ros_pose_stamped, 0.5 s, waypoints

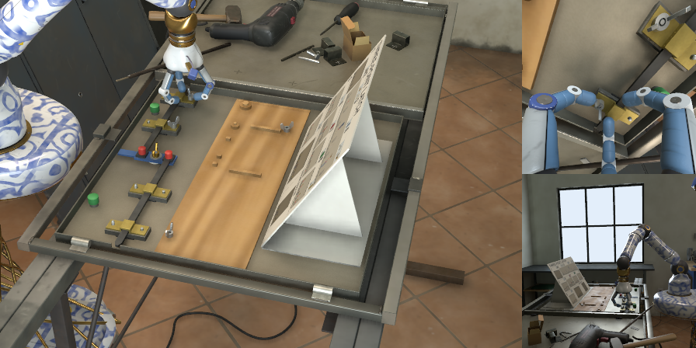R 406 269 926, 0 0 -100, -100 -5 0, 41, tips 0 -29 133, 24 14 133, -25 14 133. Base. Camera 1014 -1362 2024, -20 77 -61, 97 26 1
pose: {position: {x: 0.4059, y: 0.2694, z: 0.9260}, orientation: {x: -0.726, y: 0.687, z: 0.001, w: 0.001}}
gripper: {position: 0.0409}
thumb: {thumb_x: 0.0000, thumb_y: -0.0286, thumb_z: 0.1328}
index: {index_x: 0.0243, index_y: 0.0145, index_z: 0.1325}
middle: {middle_x: -0.0248, middle_y: 0.0138, middle_z: 0.1328}
base: {forward: 0.0000, left: 0.0000, turn_left: 0.000}

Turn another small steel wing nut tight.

pose: {position: {x: 0.4214, y: 0.2910, z: 0.9249}, orientation: {x: -0.725, y: 0.689, z: 0.003, w: -0.001}}
gripper: {position: 0.0395}
thumb: {thumb_x: 0.0000, thumb_y: -0.0280, thumb_z: 0.1321}
index: {index_x: 0.0249, index_y: 0.0142, index_z: 0.1324}
middle: {middle_x: -0.0246, middle_y: 0.0136, middle_z: 0.1327}
base: {forward: 0.0004, left: 0.0003, turn_left: 0.000}
